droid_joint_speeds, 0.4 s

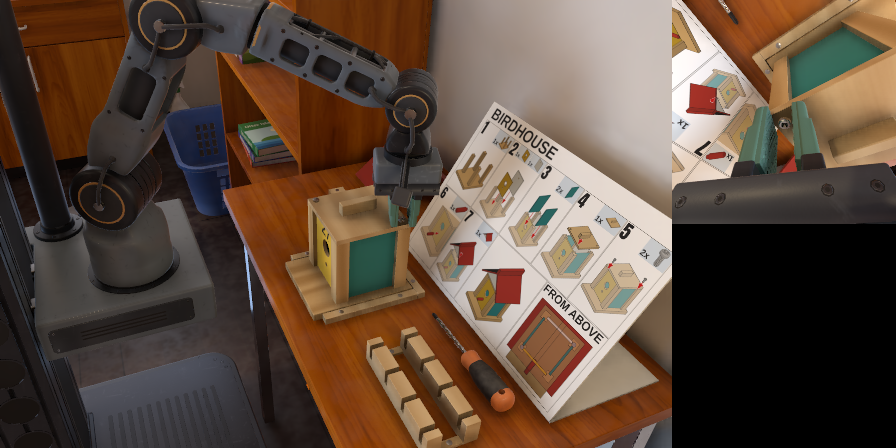R joints 32 19 93 1 67 -100, 477 -243 156, 0 0 -100, -93 37 0, 17. Torso joints 356. Base. Camera 82 -908 678, 32 75 -58, 92 -39 0

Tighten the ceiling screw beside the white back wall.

[-0.01, 0.00, 0.00, -0.01, 0.01, -1.97, 0.81, 0.000, 0.000, 0.000, 0.000]
